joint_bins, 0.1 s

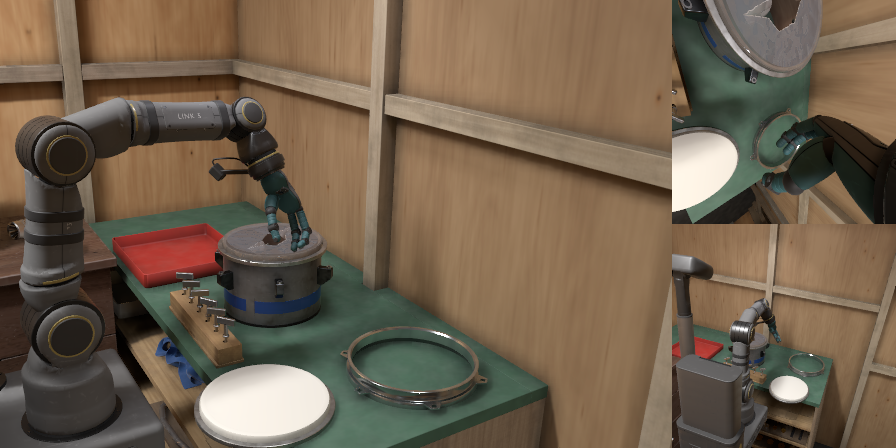R joints -3 -3 6 97 -29 74 -16, 419 -43 224, -28 -65 -70, 86 15 -48, 37, tips 13 15 104, 20 64 105, 5 64 105. Torso joints 418. Base. Camera -92 -998 618, 51 80 -32, 85 -53 2

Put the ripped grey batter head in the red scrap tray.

120 123 135 134 128 129 114 116 128 128 128 128 128 128 128 128 128 128 128 128 128
